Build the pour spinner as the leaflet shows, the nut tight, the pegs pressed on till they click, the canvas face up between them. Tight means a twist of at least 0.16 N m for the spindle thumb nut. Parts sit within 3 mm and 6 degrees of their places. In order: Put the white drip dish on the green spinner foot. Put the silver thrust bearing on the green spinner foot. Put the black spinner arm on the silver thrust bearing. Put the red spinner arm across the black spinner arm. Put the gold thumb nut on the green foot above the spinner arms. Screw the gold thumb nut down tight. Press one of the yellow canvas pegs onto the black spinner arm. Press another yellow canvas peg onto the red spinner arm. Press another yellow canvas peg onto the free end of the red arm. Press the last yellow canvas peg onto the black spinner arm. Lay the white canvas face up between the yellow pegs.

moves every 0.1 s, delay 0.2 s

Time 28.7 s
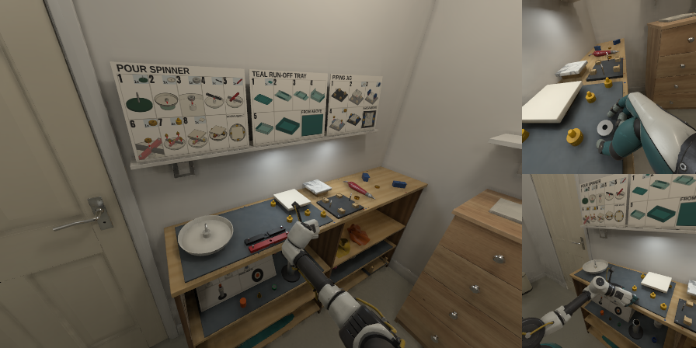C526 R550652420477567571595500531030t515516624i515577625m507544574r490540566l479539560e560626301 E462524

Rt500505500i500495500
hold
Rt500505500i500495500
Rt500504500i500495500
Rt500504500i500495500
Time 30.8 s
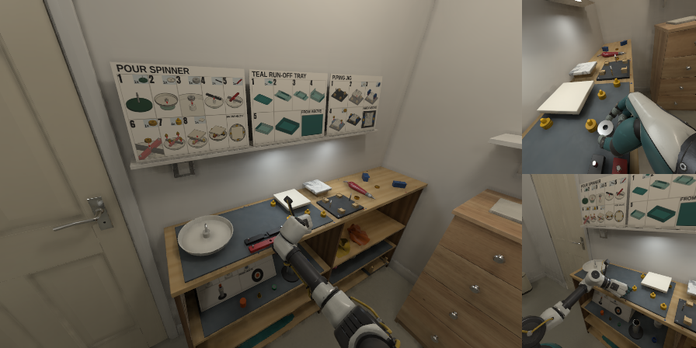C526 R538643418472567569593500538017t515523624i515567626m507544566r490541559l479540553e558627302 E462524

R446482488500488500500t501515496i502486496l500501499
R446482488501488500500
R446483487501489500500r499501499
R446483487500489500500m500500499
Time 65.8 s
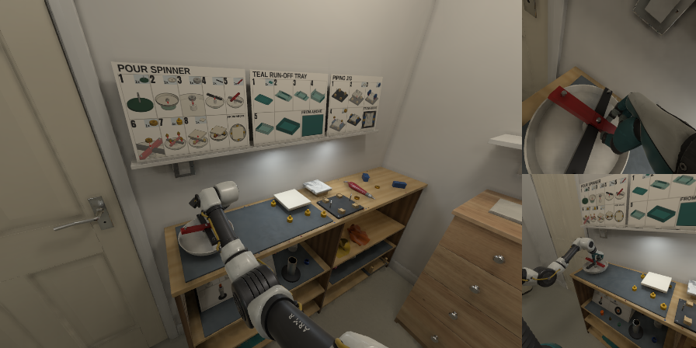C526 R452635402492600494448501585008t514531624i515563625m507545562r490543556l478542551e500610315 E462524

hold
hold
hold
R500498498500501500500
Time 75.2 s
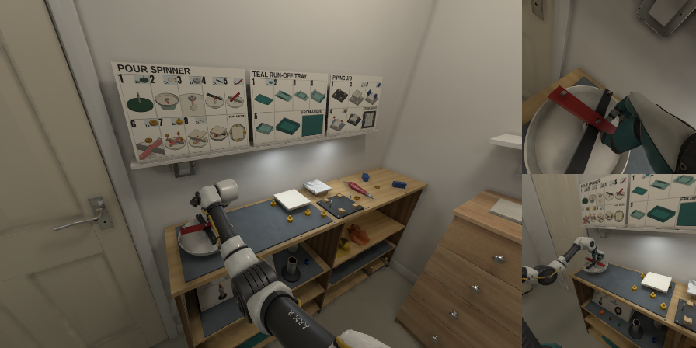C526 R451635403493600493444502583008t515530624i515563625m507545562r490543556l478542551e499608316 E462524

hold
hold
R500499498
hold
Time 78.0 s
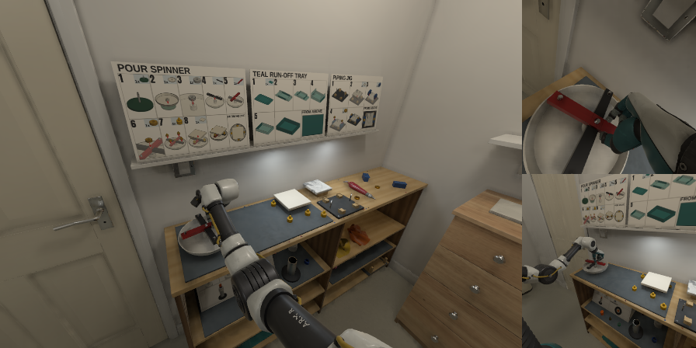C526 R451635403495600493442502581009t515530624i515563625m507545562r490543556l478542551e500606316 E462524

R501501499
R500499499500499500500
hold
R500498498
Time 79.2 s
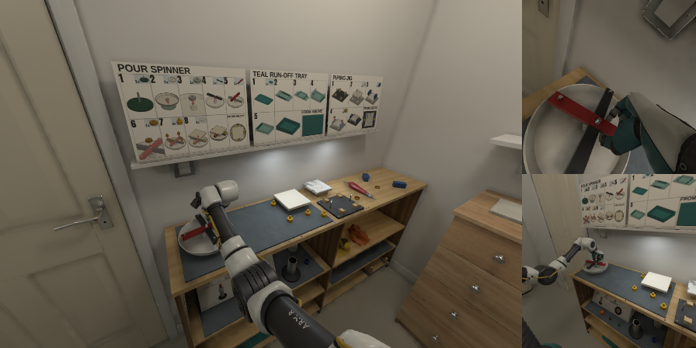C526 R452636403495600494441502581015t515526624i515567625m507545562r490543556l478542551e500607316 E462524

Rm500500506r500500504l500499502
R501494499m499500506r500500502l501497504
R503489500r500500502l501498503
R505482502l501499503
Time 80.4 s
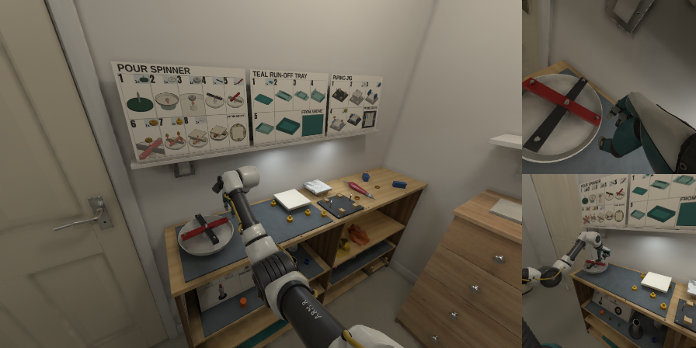C526 R473624409496600496445502583021t515521624i515572625m506543574r490540566l479539559e510606322 E462524

R554508514501504498500
R549509512501503499500
R543508510501503499500
R533506507
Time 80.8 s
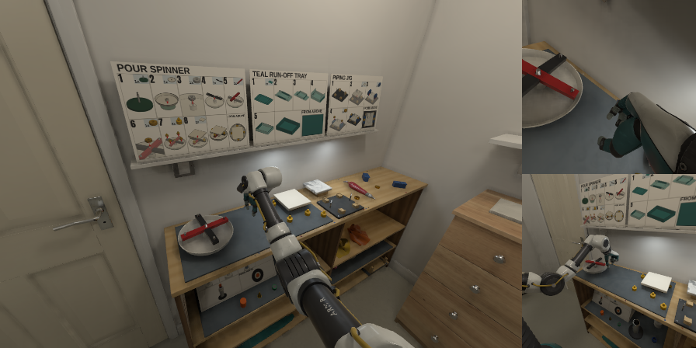C526 R494627415498600497449502586021t515521624i515572625m506543574r490540566l479539559e525607325 E462524

R523504505501501499500
R512502502
hold
hold
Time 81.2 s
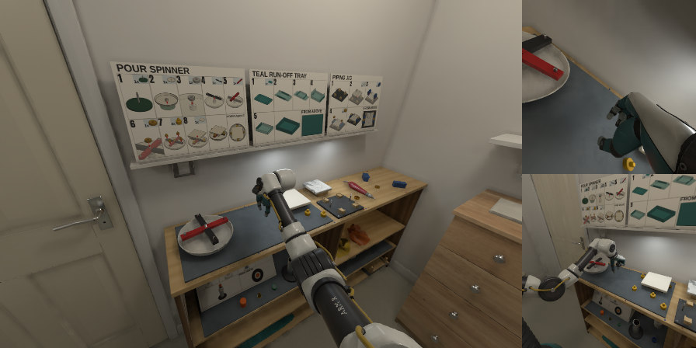C526 R506630419499600498451501587021t515521624i515572625m506543574r490540566l479539559e534607325 E462524

hold
B501498500
B503490500
B505480500
B508469501
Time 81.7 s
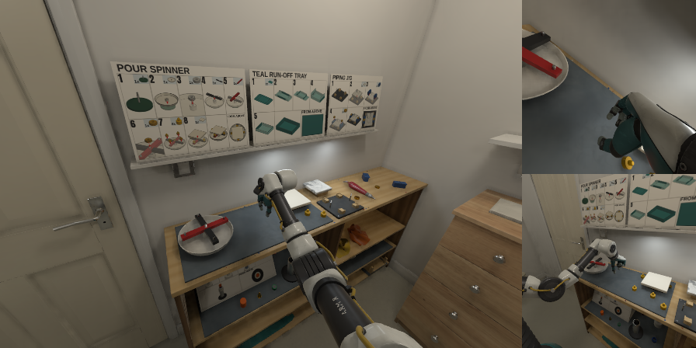C526 R506630419499600498451501587021t515521624i515572625m506543574r490540566l479539559e535607326 E462524

B511459501
B513451501
B515445501
B516441502
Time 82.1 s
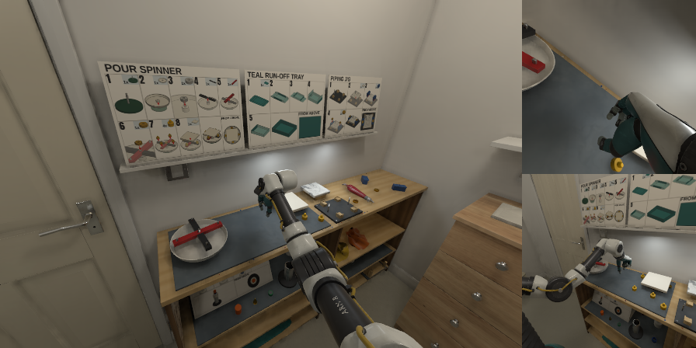C526 R507630420499600498451501587021t515521624i515572625m506543574r490540566l479539559e538606329 E462524

B517440502
B516441502
B516442501
B514446501
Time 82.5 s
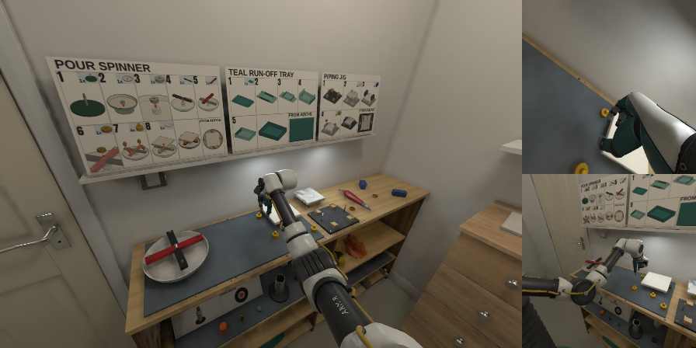C526 R506631419499600498451501587021t515521624i515572625m506543574r490540566l479539559e535606325 E462524

B513453501
B510462501
B508472501
B505482501
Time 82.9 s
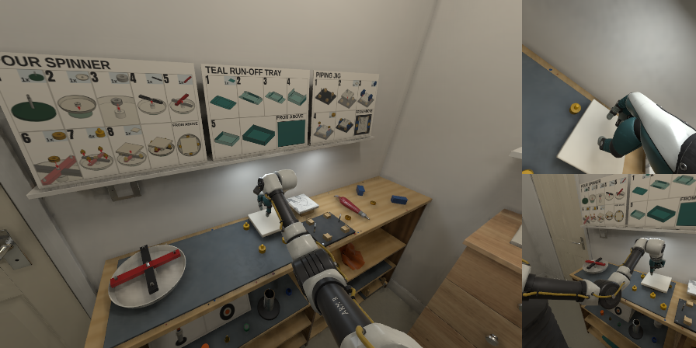C526 R506631418499600498451501587021t515521624i515572625m506543574r490540566l479539559e534607324 E462524

hold
hold
hold
hold
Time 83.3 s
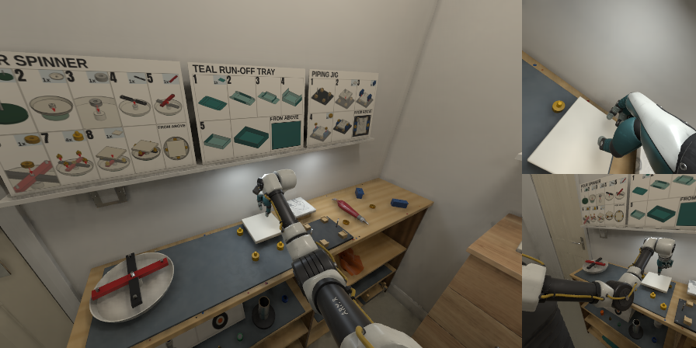C526 R505630418499600498451501587021t515521624i515572625m506543574r490540566l479539559e534607324 E462524

hold
hold
hold
hold
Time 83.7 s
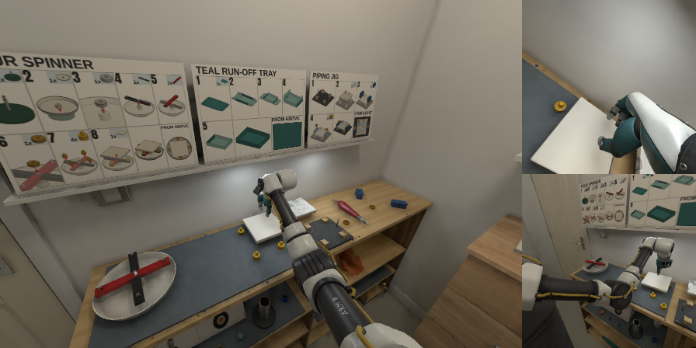C526 R506630419499600498451501587021t515521624i515572625m506543574r490540566l479539559e535607326 E462524

hold
hold
hold
R508496502500503504500t501497500i500504500
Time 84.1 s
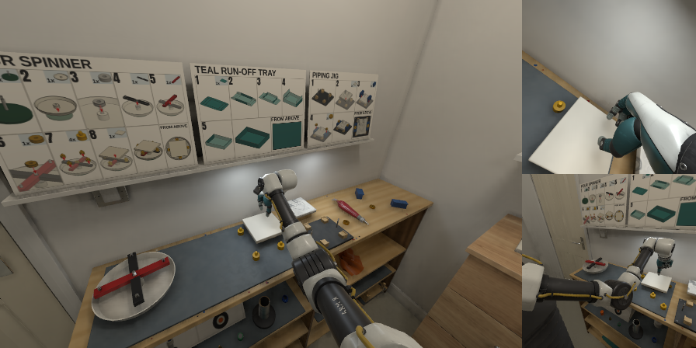C526 R506630419499600498451501587021t515521624i515572625m506543574r490540566l479539559e535607325 E462524

R516493505499506508500
R526490508499511513500t500497500i500503500
R531490509499513517500
R535490511499516520500
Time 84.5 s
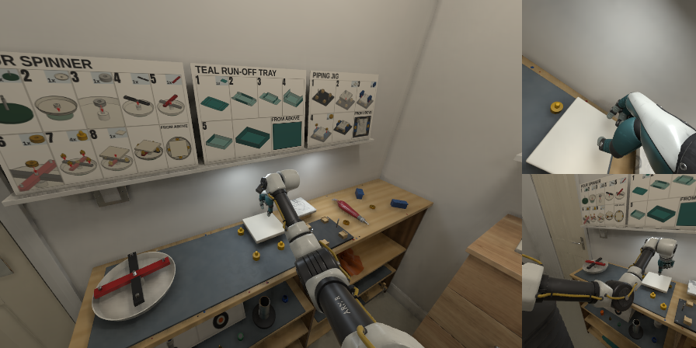C526 R509630420494600498454499589025t515519624i515575625m506543574r490540566l479539559e538606326 E462524

R537491512498517522500
R537492512498518523500
R537493512498518523500
R537494511498518522500
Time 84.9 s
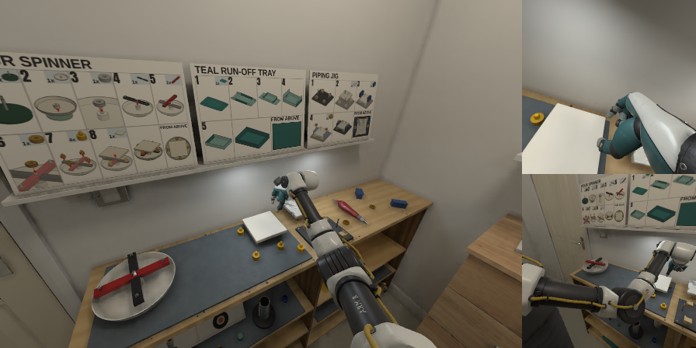C526 R520626425469595499473492596026t515518624i515576625m506543574r490540566l479539559e552603325 E462524

R536495511498518522500
R536496511498518522500
R536497511499518522500
R534498510499516520500
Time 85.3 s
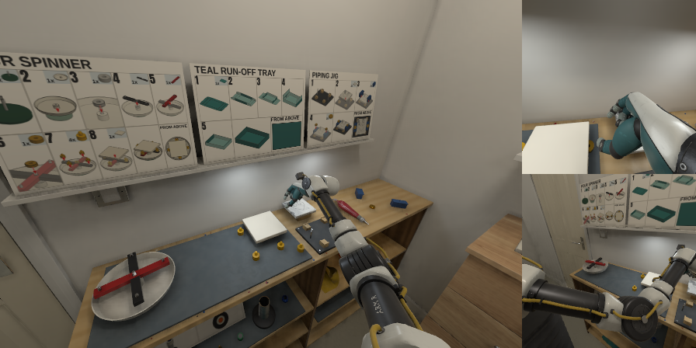C526 R533624430443582507500492600027t515518624i515576625m506543574r490540566l479539559e564600322 E462524

R530499508499514518500
R524499506499511514500
R518500504499508510500
R509498501500505505500
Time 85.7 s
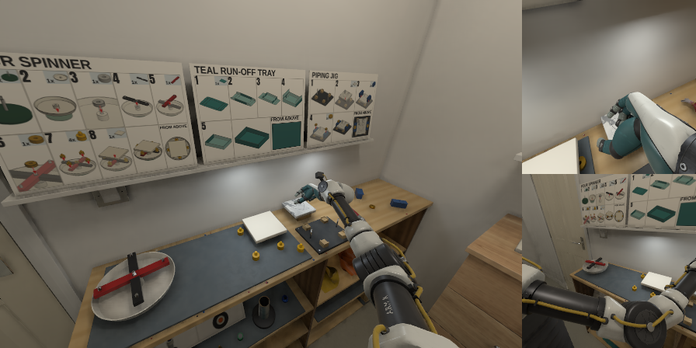C526 R545623436426564519523497597027t515518624i515576625m506543574r490540566l479539559e570597321 E462524

R503498499
hold
hold
hold
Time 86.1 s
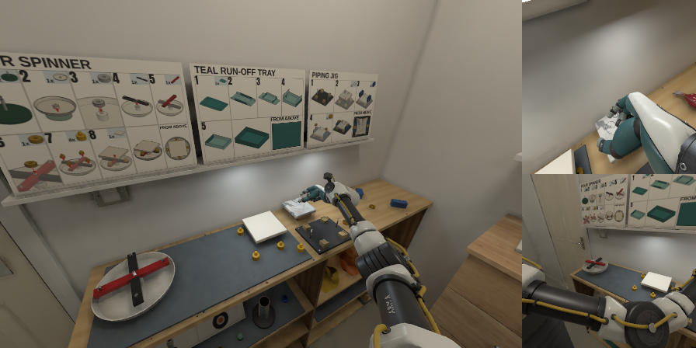C526 R550624438422557525530500595027t515518624i515576625m506543574r490540566l479539559e571596320 E462524

hold
hold
R498497497
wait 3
R495499495500496496500
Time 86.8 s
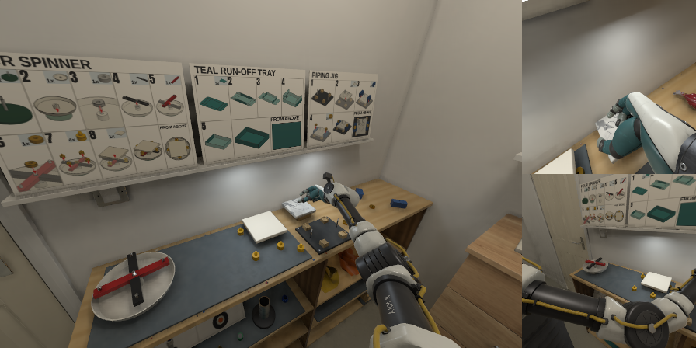C526 R550624438422557525530500595027t515518624i515576625m506543574r490540566l479539559e571596320 E462524

R490500493501492490500
R483502491501488484500
R480504490502485479500
R476506489502482476500
R476507488502481474500
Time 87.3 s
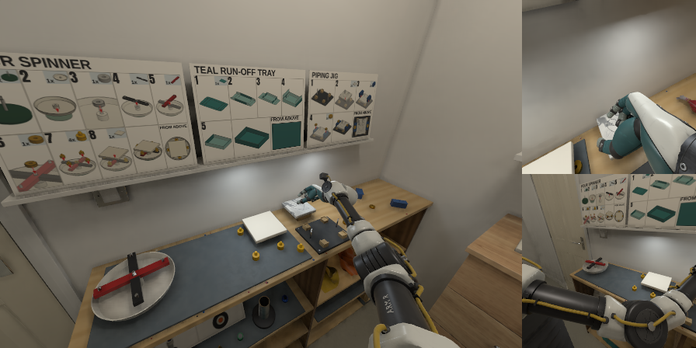C526 R547625436427566519522496598027t515518624i515576625m506543574r490540566l479539559e570596321 E462524

R474508488502480473500
R475509488503480473500
R474511487503479473500
R475512487502480473500
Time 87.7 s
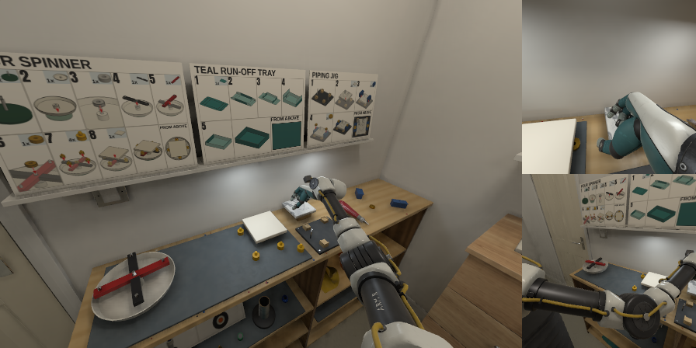C526 R539629432450586506495491599027t515518624i515576625m506543574r490540566l479539559e562598324 E462524

R476512488502482475500
R479512489502484478500
R483510490502488484500
R487508492501491488500
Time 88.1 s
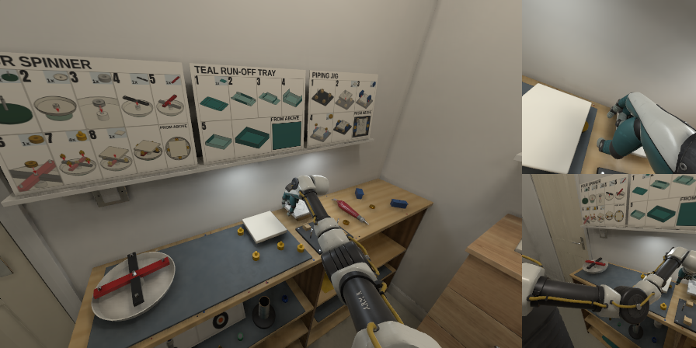C526 R531635428482598499466494594027t515518624i515576625m506543574r490540566l479539559e551601326 E462524

hold
hold
R500498498
R499498498500500500500
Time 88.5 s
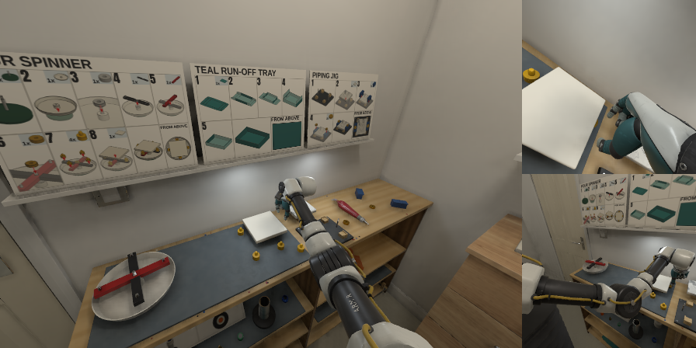C526 R527639425500600500454500589027t515518624i515576625m506543574r490540566l479539559e545604326 E462524

hold
hold
R499504498
R499510498
R497514498501500500500
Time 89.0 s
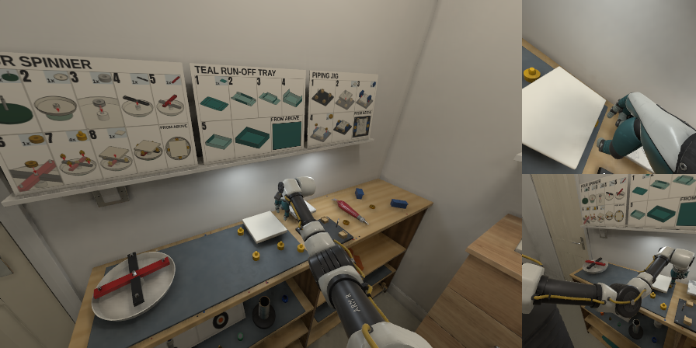C526 R526639425500600499453500589027t515518624i515576625m506543574r490540566l479539559e545604326 E462524

R496512497
R494508495
R493504494
R491500494
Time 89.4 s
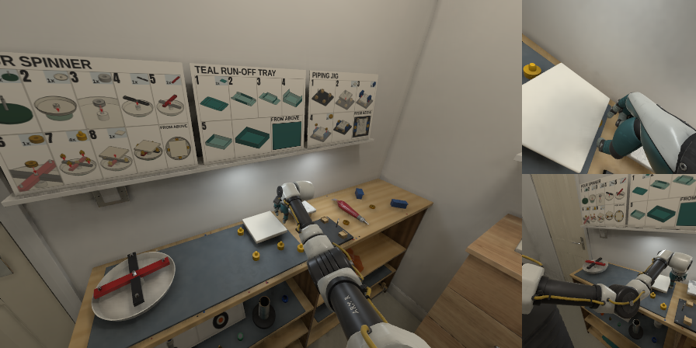C526 R525644425500600500453500588027t515518624i515576625m506543574r490540566l479539559e544606325 E462524

R492499494
R493498495
R496498496
R499495498
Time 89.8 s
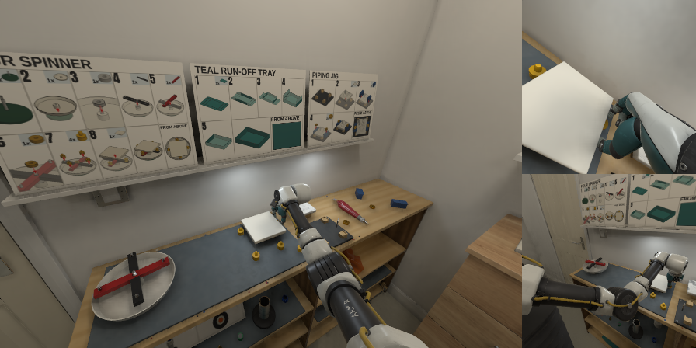C526 R523646423500600500454500589026t515518624i515576625m506543574r490540566l479539559e544608324 E462524

R503493500
R505487502
R506484504
R509489510
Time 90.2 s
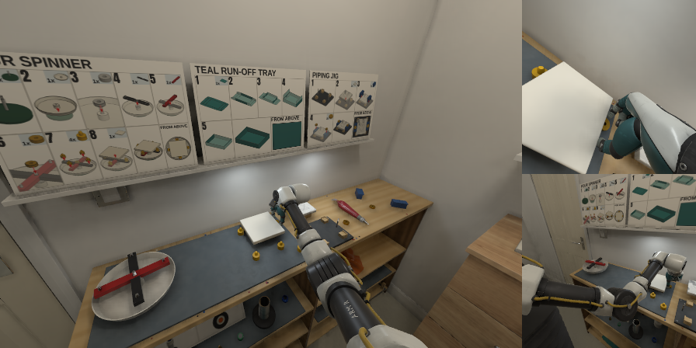C526 R522645423500600500453500589027t515518624i515576625m506543574r490540566l479539559e544608324 E462524

R513498515
R513503514
R509502510
R504500504
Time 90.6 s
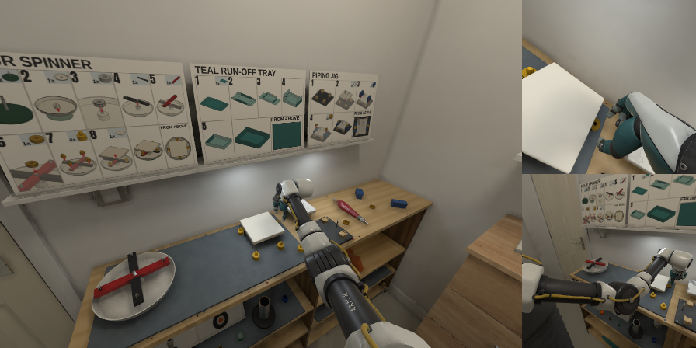C526 R526642427500600500453500589027t515518624i515576625m506543574r490540566l479539559e542602327 E462524

hold
hold
hold
hold
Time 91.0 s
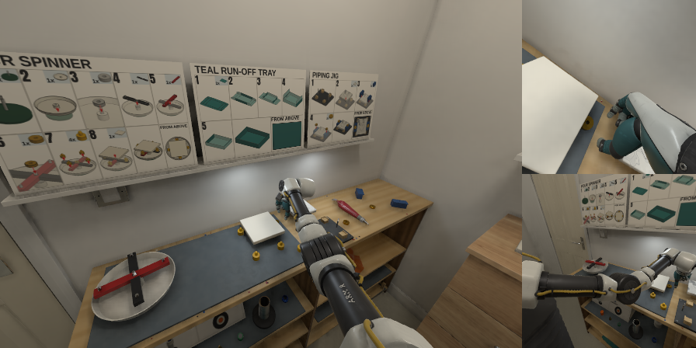C526 R528643430500600500453500588027t515518624i515576625m506543574r490540566l479539559e539598330 E462524

hold
R501498498
hold
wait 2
R494503494
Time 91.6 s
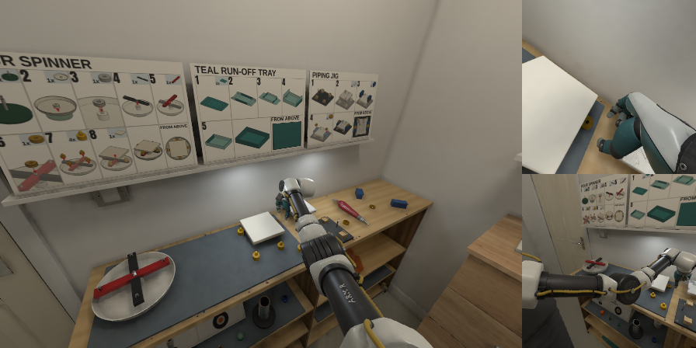C526 R528643431500600500453500589027t515518624i515576625m506543574r490540566l479539559e539598330 E462524

R489508491
R485513489
R486512490
R489510492
R492507494
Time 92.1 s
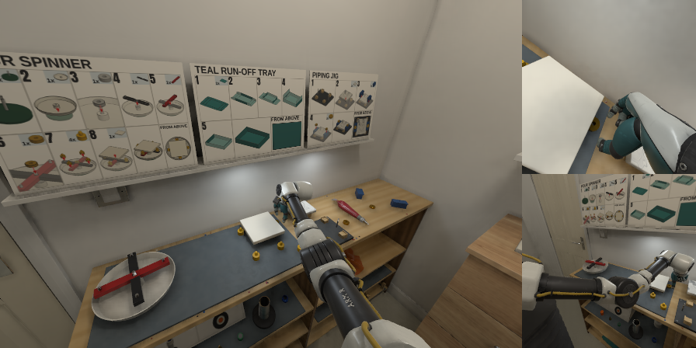C526 R525647429500600500453500589027t515518624i515576625m506543574r490540566l479539559e539602328 E462524

R495504496
R497502496
R499500497500501500500
hold
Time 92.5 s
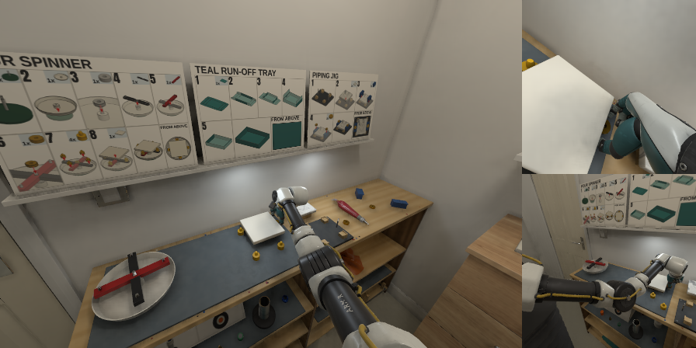C526 R522651427500600500453500589027t515518624i515576625m506543574r490540566l479539559e539605326 E462524

hold
hold
Rt500506500i500495500
hold
Ri500495500
